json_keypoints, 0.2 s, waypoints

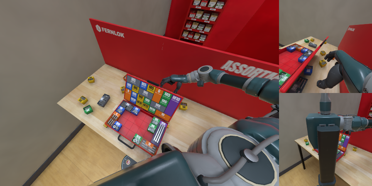R 411 -338 210, -2 44 -90, 74 62 28, 77, tips 15 1 124, 23 93 125, 6 93 126, -10 40 66, -22 39 60. Base. Head -20 55. Camera 118 -32 712, 54 -19 -82, -34 -94 0
{"arm": {"points": [414.2, -390.7, 317.9, 375.6, -368.2, 196.4, 447.0, -308.4, 223.5], "thumb": [15.0, 1.1, 124.1], "index": [23.4, 93.0, 125.1], "middle": [6.1, 93.2, 125.8], "ring": [-10.1, 40.4, 66.1], "little": [-21.6, 38.8, 59.5]}, "base": [0.0, 0.0, 0.000], "head": [-0.348, 0.961]}

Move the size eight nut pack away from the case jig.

{"arm": {"points": [439.1, -358.8, 268.5, 385.6, -342.1, 151.8, 449.9, -272.3, 172.8], "thumb": [15.1, 0.3, 124.3], "index": [23.3, 92.9, 125.1], "middle": [6.1, 93.5, 125.1], "ring": [-10.2, 40.5, 66.5], "little": [-21.4, 38.7, 59.5]}, "base": [-0.1, 0.1, 0.000]}
